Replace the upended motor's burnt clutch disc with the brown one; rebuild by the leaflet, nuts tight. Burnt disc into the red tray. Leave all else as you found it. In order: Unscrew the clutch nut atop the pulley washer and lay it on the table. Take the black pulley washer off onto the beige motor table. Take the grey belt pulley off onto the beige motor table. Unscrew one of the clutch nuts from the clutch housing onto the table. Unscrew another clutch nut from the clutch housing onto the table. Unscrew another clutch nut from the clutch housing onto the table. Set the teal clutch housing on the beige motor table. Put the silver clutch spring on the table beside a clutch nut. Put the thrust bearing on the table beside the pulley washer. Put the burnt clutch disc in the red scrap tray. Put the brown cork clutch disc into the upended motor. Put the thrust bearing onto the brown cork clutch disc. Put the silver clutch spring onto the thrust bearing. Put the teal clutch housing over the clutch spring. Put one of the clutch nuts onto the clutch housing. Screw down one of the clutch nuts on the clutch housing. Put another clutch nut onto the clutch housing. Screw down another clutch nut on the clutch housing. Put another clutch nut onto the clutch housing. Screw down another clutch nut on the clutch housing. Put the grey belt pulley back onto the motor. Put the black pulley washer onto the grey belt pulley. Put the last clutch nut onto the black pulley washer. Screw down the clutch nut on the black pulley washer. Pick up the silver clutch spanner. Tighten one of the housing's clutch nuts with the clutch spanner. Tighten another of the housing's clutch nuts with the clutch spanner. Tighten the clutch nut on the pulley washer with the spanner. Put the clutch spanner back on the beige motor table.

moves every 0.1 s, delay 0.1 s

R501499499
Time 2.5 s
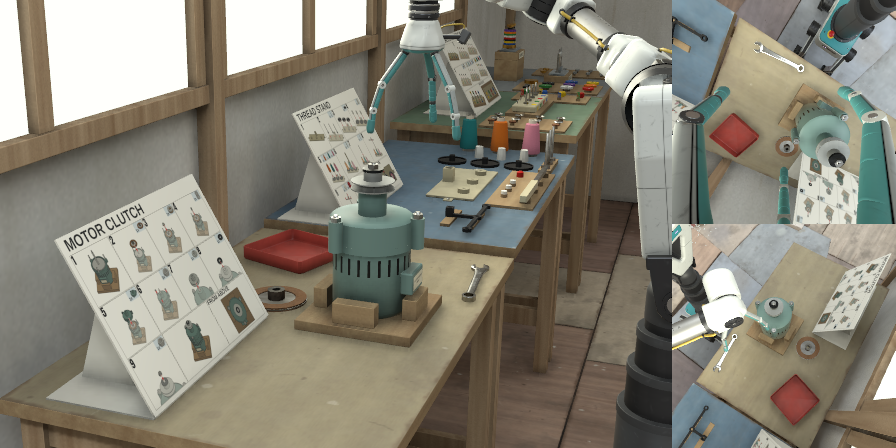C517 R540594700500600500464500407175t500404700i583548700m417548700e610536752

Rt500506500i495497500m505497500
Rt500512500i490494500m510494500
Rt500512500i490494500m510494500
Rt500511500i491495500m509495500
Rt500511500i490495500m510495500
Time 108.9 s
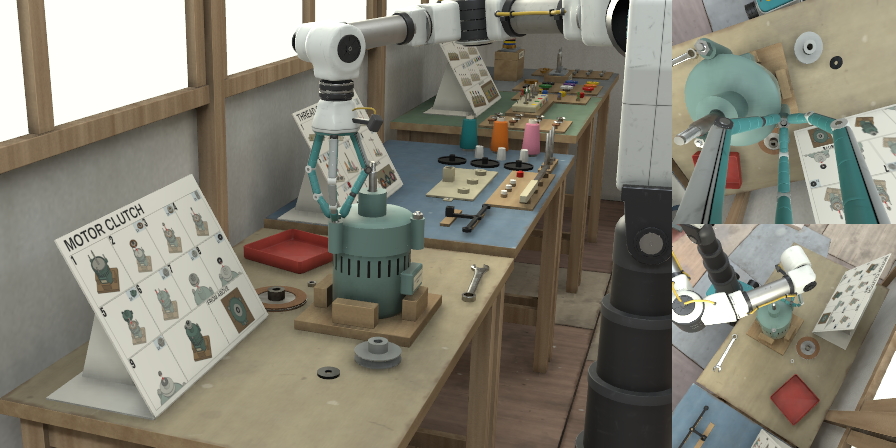C517 R499623652500600500408500460013t500487699i511507699m489506699e567542710

R501496499
R501493499
R501489498
R501485498
R501487499t500507498i489492495
Rt500505499i493497498
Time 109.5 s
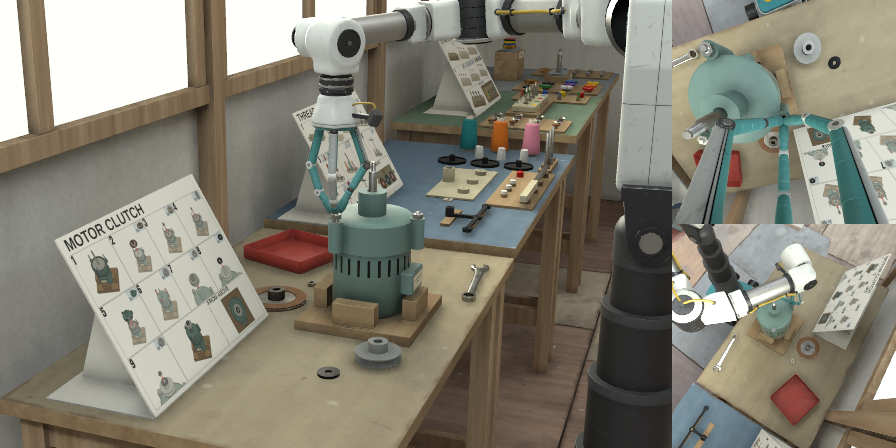C517 R499620652500600500408500460000t500493697i505502697m495502697e567541710

Rt500506498i492497497m509496497
Rt500499503i501502503m499501503
Rt500499503i500501503
Rt500501502i499500502m501499502
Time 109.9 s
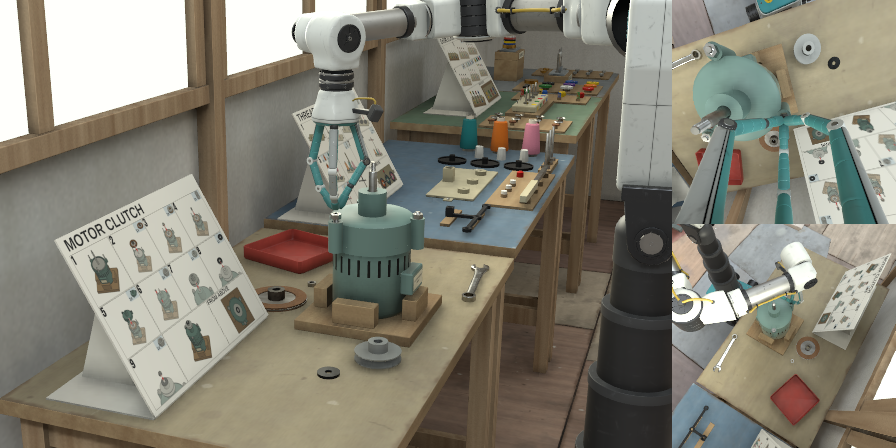C517 R499619652500600500408500460001t500493699i506503699m494503699e567540710

Rt500505500i496498500m504498500
Rt500505498i495497498m506497498
Ri494497497m506497497
Rt500498499i500500498m500500498
R501497499t500490500i508505499m492505499
R501492499t500487500i512507500m488507500
R501491498
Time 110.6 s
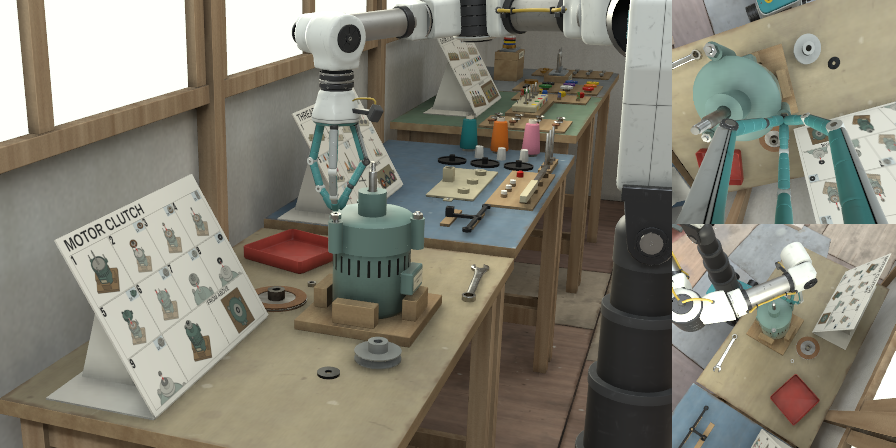C517 R500619652500600500408500460004t500491699i507504699m493504699e567540710

R501497498t500495500
R501504499
hold
hold
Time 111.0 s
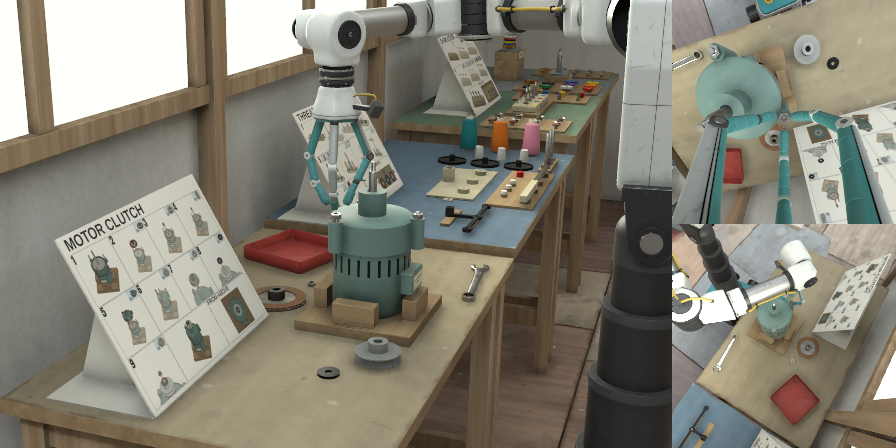C517 R500617652500600500408500460027t500480699i517510699m483510700e567540710

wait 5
R501500499
hold
hold
hold
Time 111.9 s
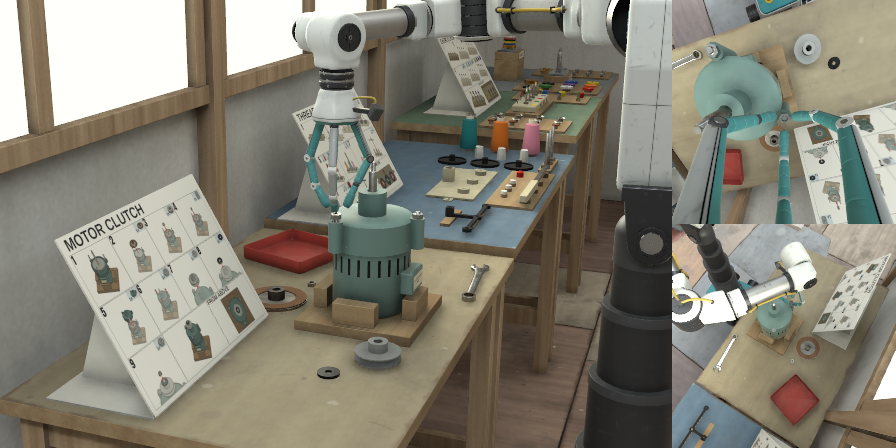C517 R500618652500600500408500460027t500480699i517510699m483510700e567540710

R500499499501523500500
R500499499501546500500
R500499499500562500500
R501499499500566500500
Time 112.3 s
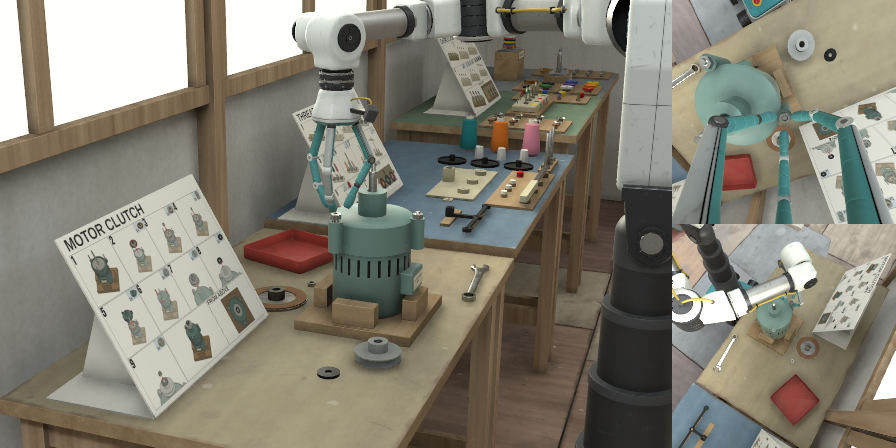C517 R500618652500600500401500483027t500480699i517510699m483510700e567541710

R501499499500567500500
R501499499500567500500
R501499498500567500500e501499501
R501499499501568500500
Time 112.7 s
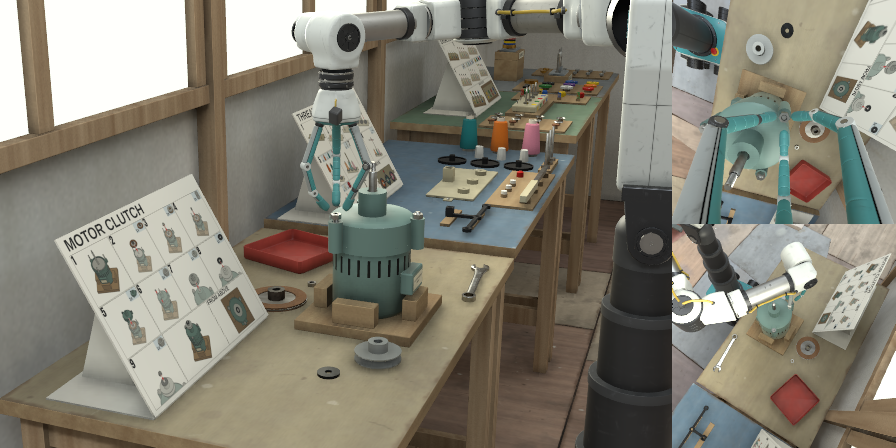C517 R500618652500600500420500560027t500480699i517510699m483510700e567542710

R501499499501568500500
R501499499500567500500
R500499498500567501500
R500499499500567500500
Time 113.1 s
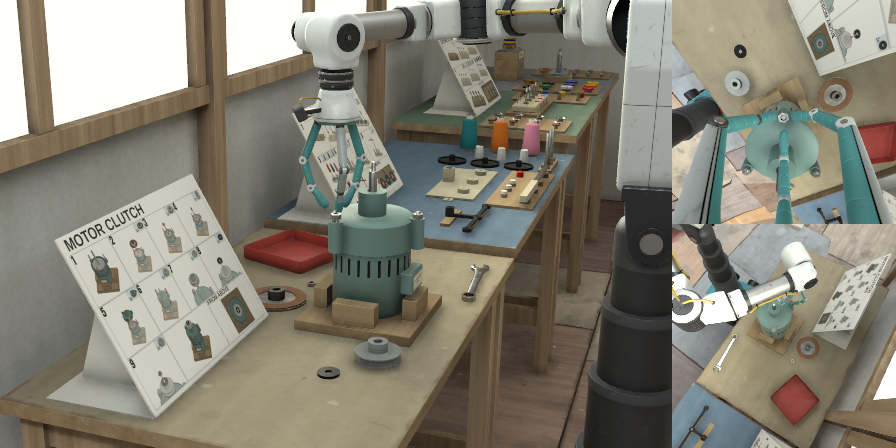C517 R500618652501600500490500600027t500480699i517510699m483510700e567542710

R501499498500567500500
R501499499500567500500
R501499499501568500500
R501499499501568500500
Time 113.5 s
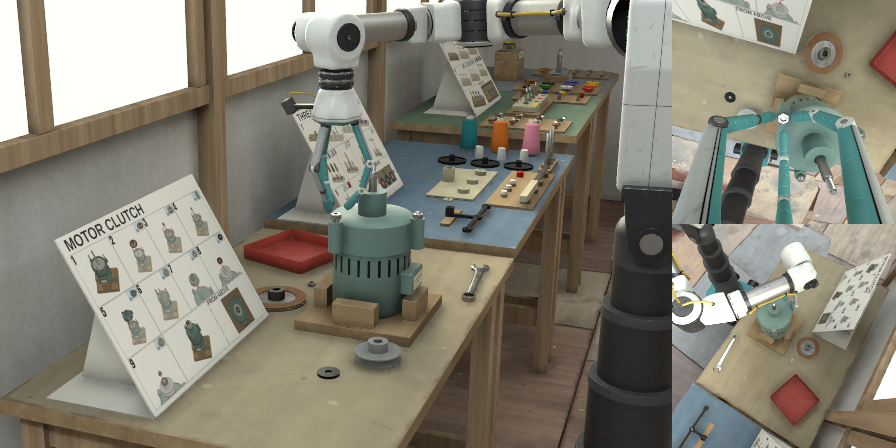C517 R500618652500600499566500575027t500480699i517510699m483510700e567543710

R501499498500567500500
R501500498500567500500e502502501
R501500499500567500500
R500499499500564500500
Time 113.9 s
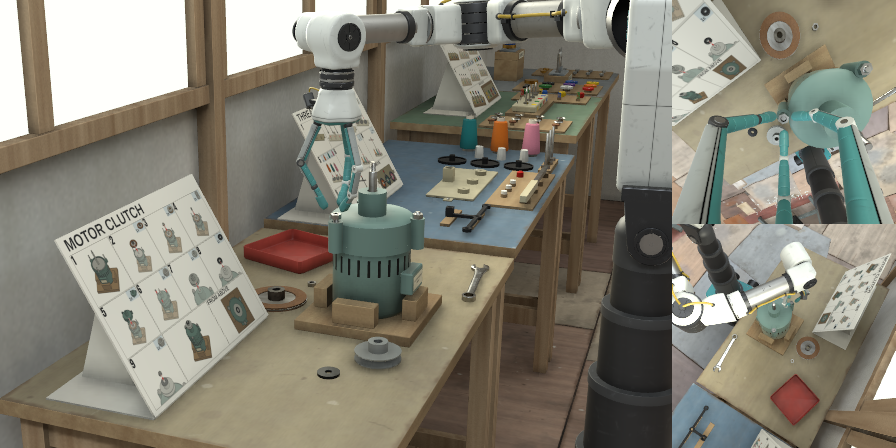C517 R500618652500600499600500502027t500480699i517510699m483510700e567545710

R500499499500545500500
hold
hold
R501499498
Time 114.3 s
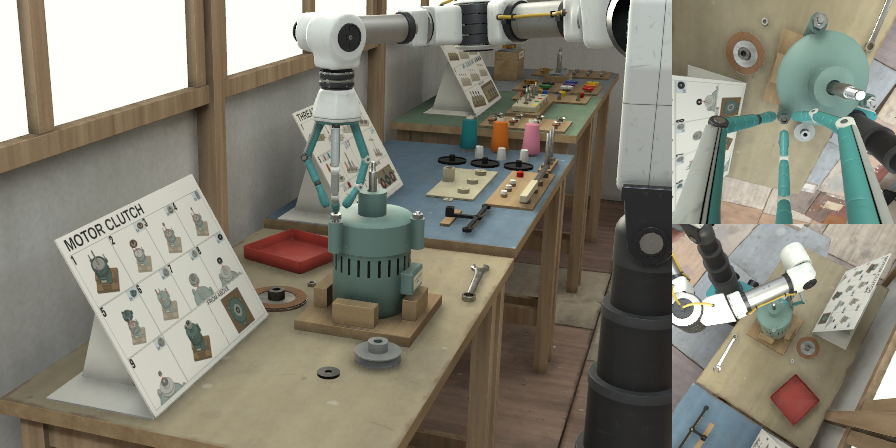C517 R499618653500600499585500447027t500480699i517510699m483510700e568545710

hold
R501500498
R501504498
R501508498
R501511498
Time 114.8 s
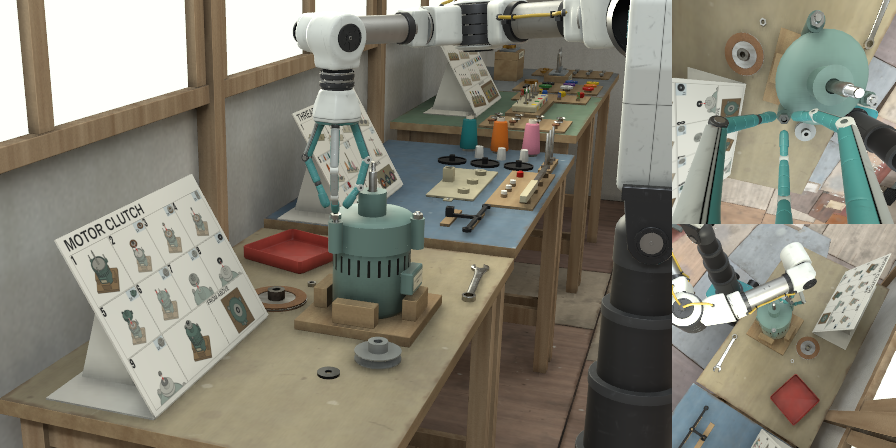C517 R500619652500600499583500445027t500480699i517510699m483510700e568546710

R501511498
R501508498
hold
hold
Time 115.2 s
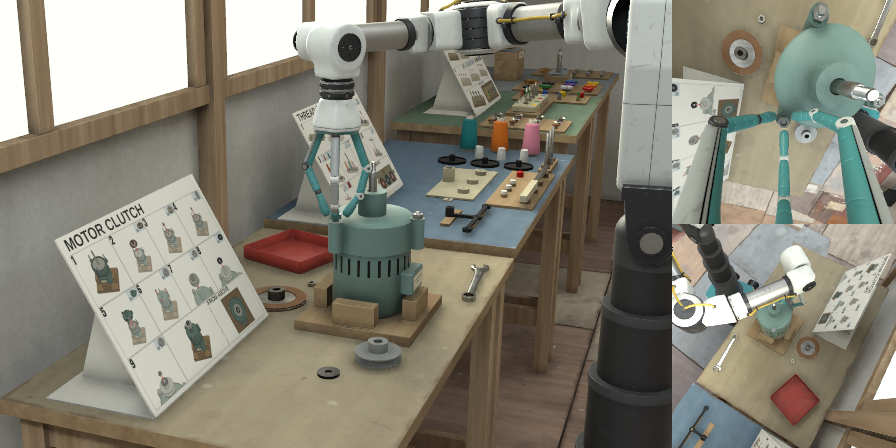C517 R500623652500600499583500445027t500480699i517510699m483510700e568547710

hold
Rt500503500i498499500m503498500
Rt500505500i496498500m505497500
hold
Rt500505500i496498500m505497500
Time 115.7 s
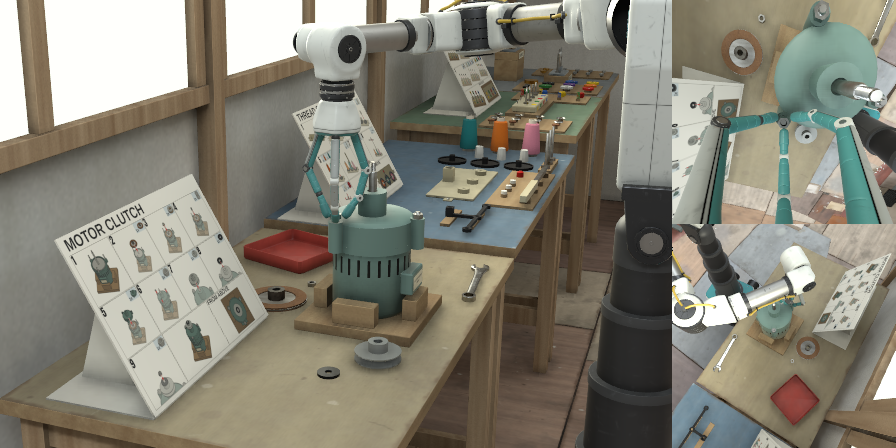C517 R500623652500600499583500445020t500484699i514509699m486508700e568547710

Rt500505500i496498500m505497500
Rt500501500i496498500m505497500
Rt500501500i499499500m502499499
Rt500506498i494496498m507496497
Rt500511496i489494495m512493494
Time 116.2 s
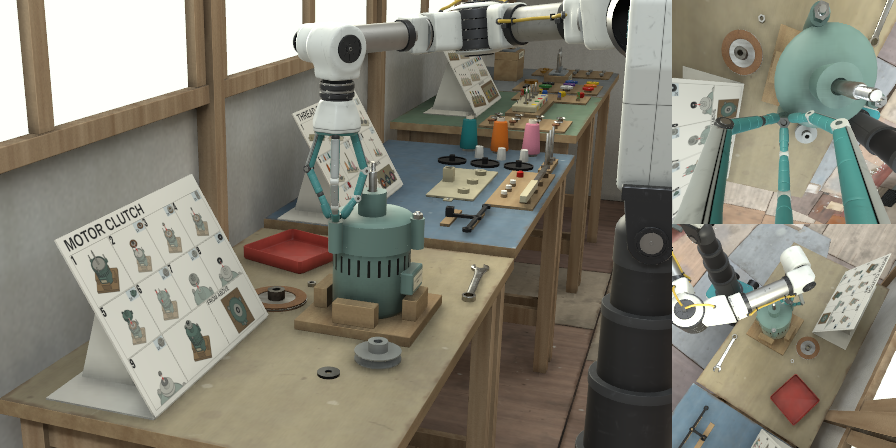C517 R500623652500600499583500445015t500486700i512507700m489506700e568547710

Rt500513496i486492494m515491494
Rt500511496
hold
Rt500507498i491495497m510494496
hold
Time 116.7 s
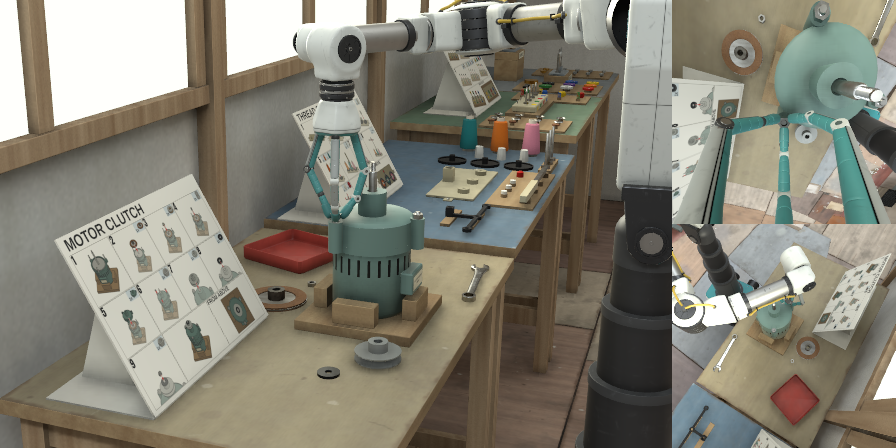C517 R500623652500600499583500445012t500487699i511507699m490506700e568547710

hold
R501499499500506500500
R501499499500513500500
R501499499500526500500
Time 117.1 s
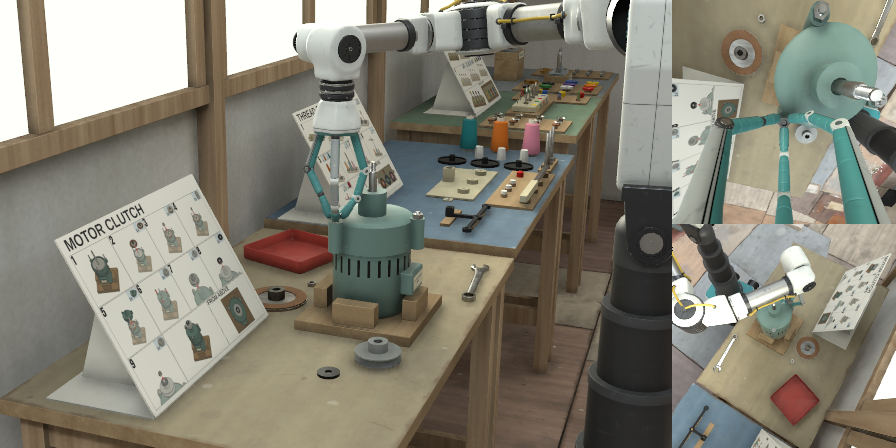C517 R500623652500600499583500444013t500487699i511507699m490506700e568547710

R501499499501535500500
R501499499501529500500
hold
R501499499500505500500
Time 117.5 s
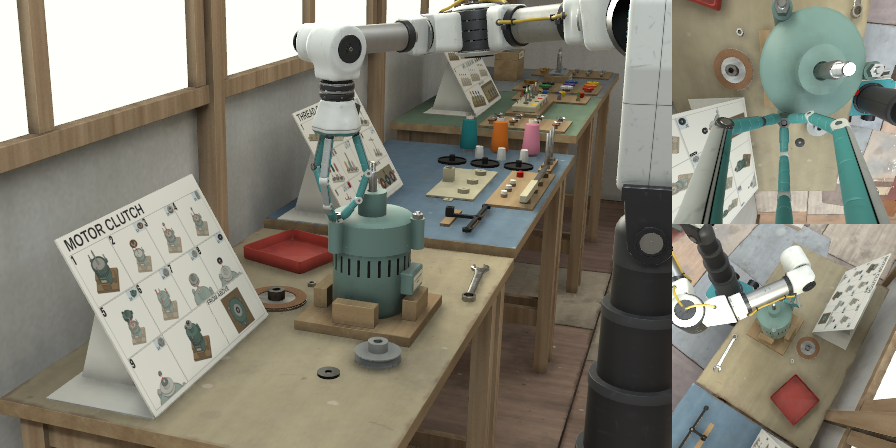C517 R499623652500600500559500419013t500487699i511507699m490506700e568548710

hold
hold
R501499499500494500500t500508497i490494496m510493496
R501500499500486500500
